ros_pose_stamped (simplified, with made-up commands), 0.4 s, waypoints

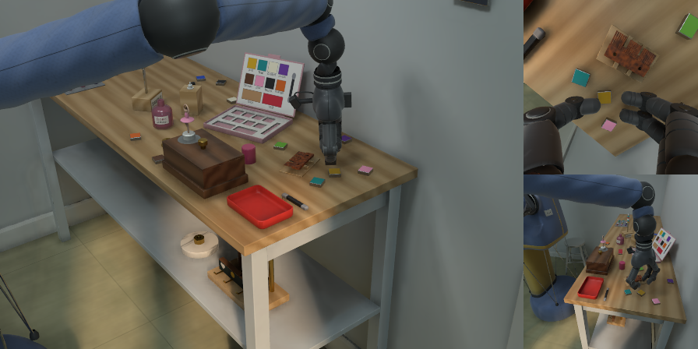R 867 -487 46, 8 0 -100, 65 76 5, 29, tips 0 -27 159, 15 25 160, -15 25 160. Base. Camera 12 -1457 717, 49 72 -49, 82 -58 -3
pose: {position: {x: 0.8669, y: -0.4868, z: 0.0461}, orientation: {x: 0.347, y: 0.937, z: 0.014, w: 0.037}}
gripper: {position: 0.0293}
thumb: {thumb_x: 0.0000, thumb_y: -0.0268, thumb_z: 0.1588}
index: {index_x: 0.0152, index_y: 0.0249, index_z: 0.1604}
middle: {middle_x: -0.0152, middle_y: 0.0250, middle_z: 0.1604}
base: {forward: 0.0000, left: 0.0000, turn_left: 0.000}

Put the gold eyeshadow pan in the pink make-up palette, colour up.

pose: {position: {x: 0.8666, y: -0.4994, z: 0.0291}, orientation: {x: 0.301, y: 0.954, z: 0.004, w: 0.004}}
gripper: {position: 0.0292}
thumb: {thumb_x: 0.0000, thumb_y: -0.0268, thumb_z: 0.1589}
index: {index_x: 0.0152, index_y: 0.0250, index_z: 0.1603}
middle: {middle_x: -0.0152, middle_y: 0.0252, middle_z: 0.1603}
